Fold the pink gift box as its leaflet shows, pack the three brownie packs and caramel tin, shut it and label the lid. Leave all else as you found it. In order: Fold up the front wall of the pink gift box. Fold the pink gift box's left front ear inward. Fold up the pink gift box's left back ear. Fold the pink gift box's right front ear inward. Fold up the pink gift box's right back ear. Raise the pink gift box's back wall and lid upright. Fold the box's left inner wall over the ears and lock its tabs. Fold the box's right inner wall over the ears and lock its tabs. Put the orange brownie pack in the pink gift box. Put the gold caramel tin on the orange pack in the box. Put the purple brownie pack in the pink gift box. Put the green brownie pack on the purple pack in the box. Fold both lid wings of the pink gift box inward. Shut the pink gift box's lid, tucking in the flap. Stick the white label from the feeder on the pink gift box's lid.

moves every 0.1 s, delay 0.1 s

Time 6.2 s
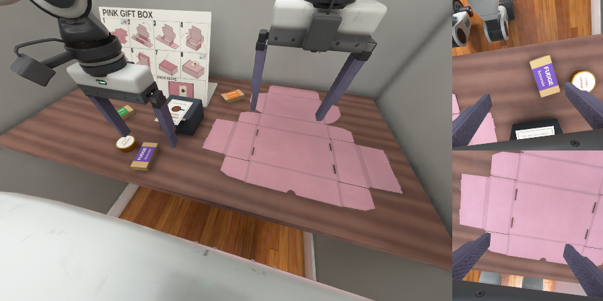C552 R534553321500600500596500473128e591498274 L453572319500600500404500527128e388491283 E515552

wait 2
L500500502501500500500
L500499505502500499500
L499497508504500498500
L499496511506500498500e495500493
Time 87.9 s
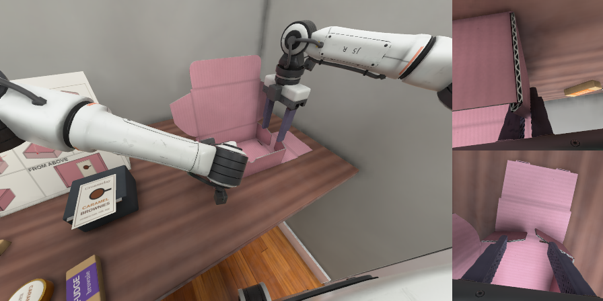C543 R542578360499600502543502410067e596518307 L479587348468557576408500460009e434518291 E487543

R501509500497500499500 L500526500
L499524500
L498524500
L497524501
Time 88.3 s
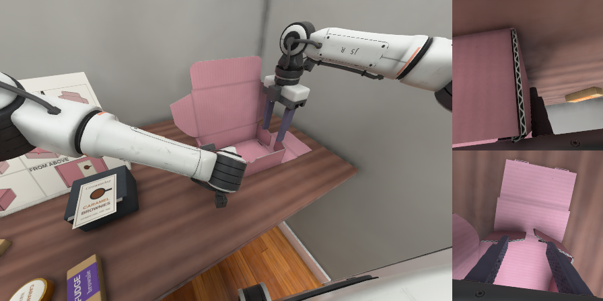C543 R542579359499600501543501410066e596518308 L479592347468560574408500460010e433520291 E487543

R500508501499500499500 L496523501
L496522502
hold
hold
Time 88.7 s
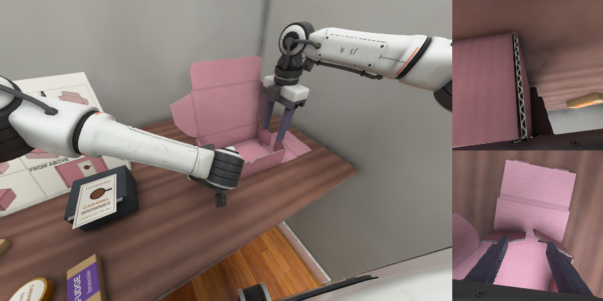C543 R542579360500600501543501410066e596518308 L479593347469562572408501460009e432521291 E487543

R496499502498496500507 L497515503505500505490
R493491503499491501503 L498510503
R497491504500482502500e499495499 L493509502505501505500
R505496503499473502494e504498497 L486508500505502504500
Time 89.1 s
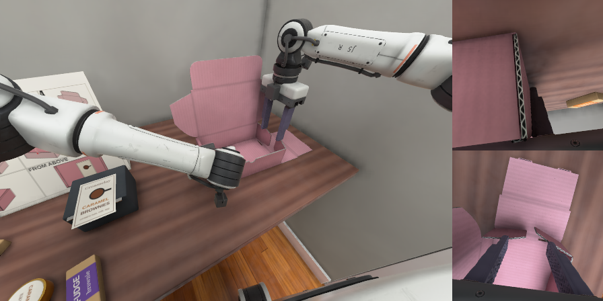C543 R540576359499600500552501414066e595516308 L480593347469562572408500461010e433520291 E487543

R514501504499462503500 L480509499505503504500
R519502505500454504493 L479509499505504504500
R522503505501451505500 L480509498505504504500
R523504505502451505493 L481509498505504504500
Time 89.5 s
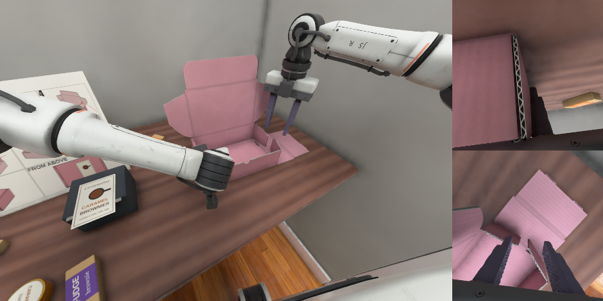C543 R547576360494600498591504458053e600520305 L474593346471562573407500463009e425518289 E487543

R524507504502451504500 L481509498505504504500
R525513504503452503500 L482509498505504504500e489505498
R526527506503462501500 L488509499
R525537507503475499500 L495509501505501504500
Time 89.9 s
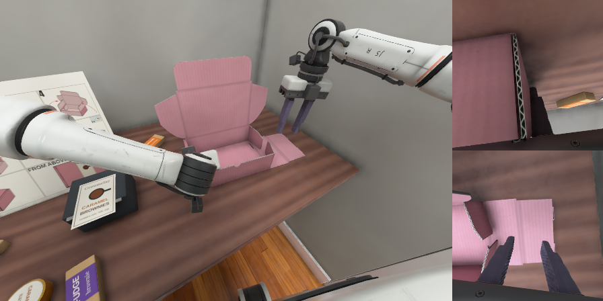C543 R557580362490599497596510528046e606525303 L468593344473562574406500466009e420517287 E487543

R515527505501488499500e505507498
R505510502
L497509501
hold
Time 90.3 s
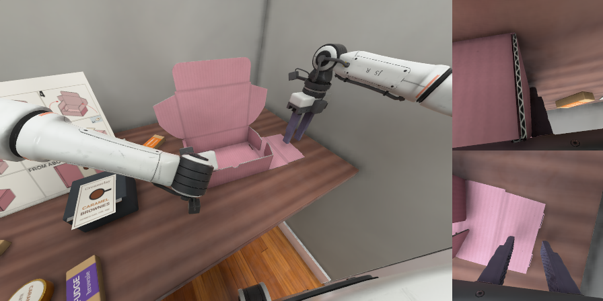C543 R563589363491600497590509543046e608527302 L469593344474562574406500467009e420518287 E487543

hold
hold
R499500500
R499499499
hold
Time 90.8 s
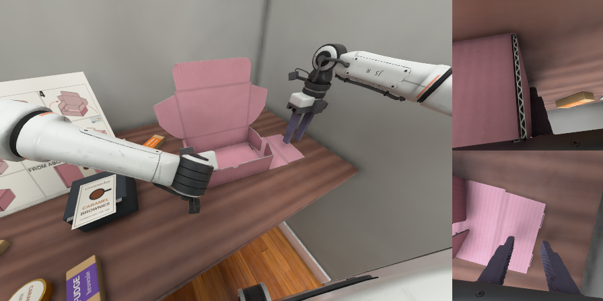C543 R563589363492600497590509542046e608527302 L469593344474562574406500467009e420518287 E487543

R499500500
hold
hold
R499508501
R498514502
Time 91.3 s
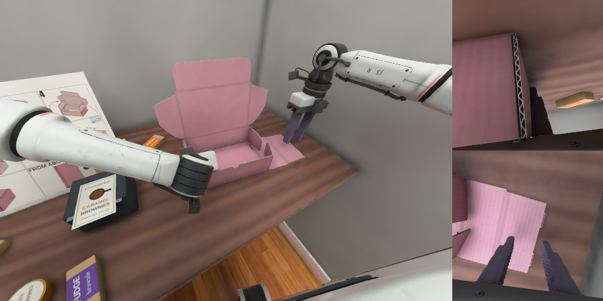C543 R563589363491600497590509542046e608527302 L469593344474562574406500467009e420518287 E487543

R498517501
R498516501
R496510500
R494504499
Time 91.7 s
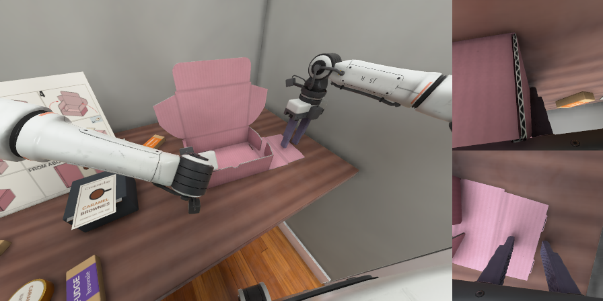C543 R562595363492600497590509542047e608530302 L468593344474562574406500467009e420517287 E487543

R492502498
R492502498501500500497
R494499499503500502500
R494496498505500504500
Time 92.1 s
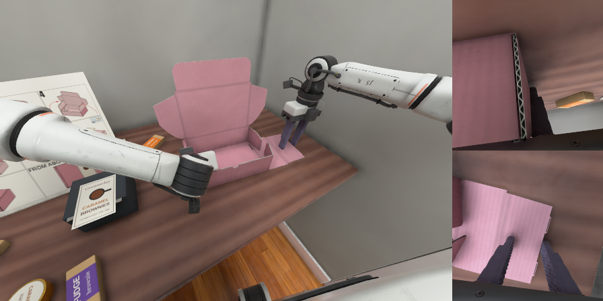C543 R560596363493600499591506542048e608529302 L468593344473562574406499467009e420517287 E487543

R493493498507499505500
R492492498509499505500
R492492498509500506500
R492492498509501506500
